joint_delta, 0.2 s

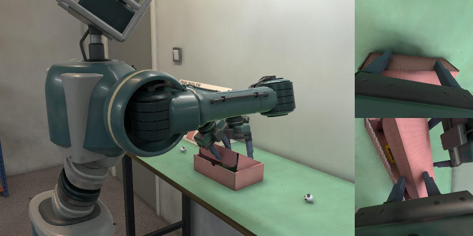R joints 93 15 -105 112 52 -82 15, 461 -3 110, 58 -1 -82, 82 -2 58, 42. L joints 84 11 -98 55 101 -69 41, 583 32 50, 0 -24 -97, 0 -97 24, 100. Torso joints 372. Base. Camera -277 -779 504, 56 79 -25, 82 -58 -1

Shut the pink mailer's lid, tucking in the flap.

R487500488490480513497496 L499499500499502498498500 B500500500
